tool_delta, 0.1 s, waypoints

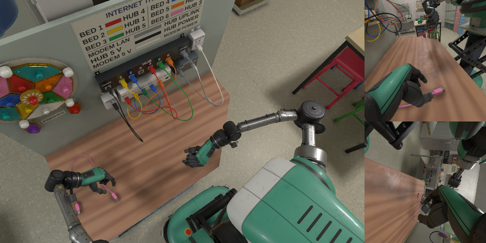R 107 960 250, -78 60 16, -20 0 -98, 17, tips 15 25 125, 15 69 125, 6 44 75, -10 41 66, -21 39 60. L -214 1047 130, 39 86 -33, -73 8 -67, 17, tips 15 -24 124, 15 -69 126, 7 -43 74, -10 -40 66, -21 -39 59. Base. Camera 1099, 9 92 39, 100 -9 0

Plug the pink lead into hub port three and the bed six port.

R500500500t500500500i500500500m500500500r500500499l500500500 L502506516493509495500t500500500i500500500m500500499r500500500l500500499 B500500500
